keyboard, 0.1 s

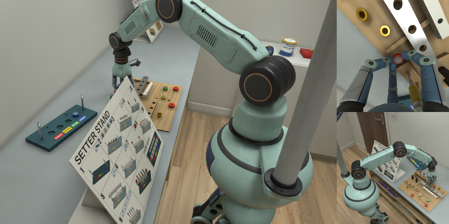R -152 653 1133, 3 100 8, 20 7 -98, 15, tips 0 -7 146, 26 15 147, -9 5 146. Base. Camera 688, 6 56 83, 99 -10 0

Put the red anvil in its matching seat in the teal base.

> r12 x15
